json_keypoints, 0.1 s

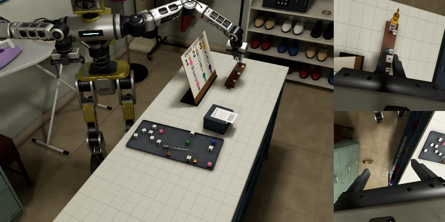R 357 -69 332, 0 0 -100, 0 100 0, 110. L -14 774 142, -36 21 -91, 51 86 0, 17. Base. Camera 1580 311 1113, -77 2 -64, 6 100 -4
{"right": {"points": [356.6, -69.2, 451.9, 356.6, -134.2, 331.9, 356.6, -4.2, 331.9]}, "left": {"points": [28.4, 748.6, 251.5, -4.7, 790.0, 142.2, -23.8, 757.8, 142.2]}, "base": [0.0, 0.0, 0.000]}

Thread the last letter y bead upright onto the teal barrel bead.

{"right": {"points": [356.6, -69.2, 451.9, 356.6, -134.2, 331.9, 356.7, -4.2, 331.9]}, "left": {"points": [25.4, 755.3, 258.5, -17.8, 793.3, 152.0, -31.4, 765.1, 152.1]}}
